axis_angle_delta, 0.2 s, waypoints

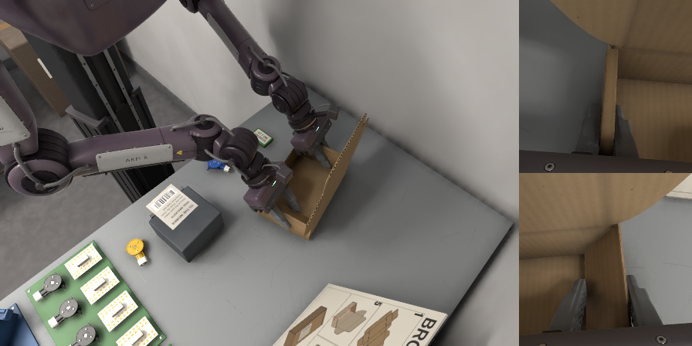R 451 -27 44, 61 -2 -79, -3 -100 0, 39. L 463 168 23, 60 -2 -80, -3 -100 0, 9. Base. Camera 567 -350 749, -28 46 -84, 87 49 -2

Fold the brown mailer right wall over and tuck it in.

right position: 0.5 -0.4 0.0; rotation: 0.20 0.96 -0.18 0.1; gripper: 2.9
left position: 0.1 0.0 -0.1; rotation: -0.04 -0.93 -0.36 1.0; gripper: 0.5
base: 0.0 0.0 0.0
